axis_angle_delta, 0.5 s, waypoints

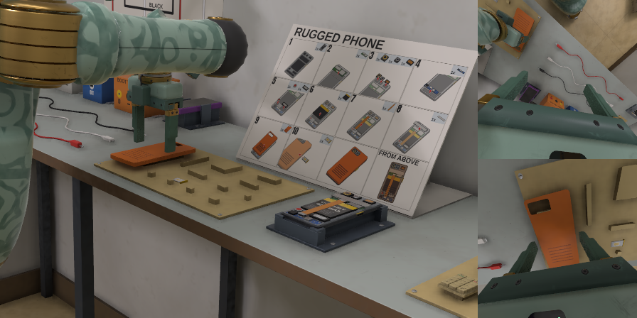R 510 42 39, -1 0 -100, 4 -100 0, 82. L 486 242 307, 0 -1 -100, -40 92 -1, 110. Camera -375 -1072 429, 68 68 -29, 71 -70 4

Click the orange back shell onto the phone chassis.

right position: 0.1 0.1 -1.6; rotation: 0.81 -0.58 0.12 0.3
left position: 0.0 0.0 0.0
